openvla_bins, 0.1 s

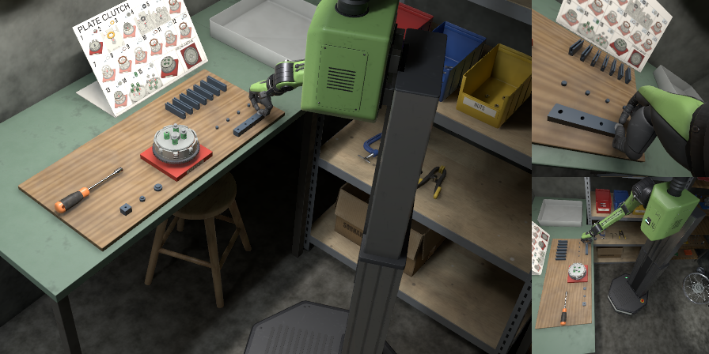R -19 -202 2290, -3 72 69, -57 -58 58, 0, tips 17 35 106, 19 55 108, 6 45 63, -10 43 56. Base. Camera 2317, 4 -73 -69

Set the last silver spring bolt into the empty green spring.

127 125 124 128 131 130 0 128 128 128 128 128 128 128 128 128 128 128 128 128 128 128
